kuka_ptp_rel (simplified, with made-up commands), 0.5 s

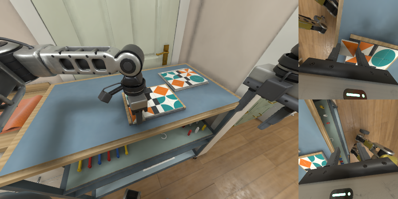R joints 96 60 -71 123 -73 109 -53, 340 -230 153, 0 0 -100, -87 -49 0, 52. L joints 97 37 -90 120 97 -91 -157, 352 101 67, 0 1 -100, 87 50 0, 47. Torso joints 387. Base. Head 10 42. Camera 123 14 367, 73 13 -67, 17 -98 0

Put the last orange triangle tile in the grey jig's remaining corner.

R: PTP_REL {A1 1.03, A2 0.30, A3 -1.18, A4 -0.10, A5 0.25, A6 -0.52, A7 -0.38}
L: PTP_REL {A1 0.13, A2 -0.48, A3 -0.71, A4 -0.27, A5 -0.17, A6 0.57, A7 -0.03}
L: GRIP(42.1)
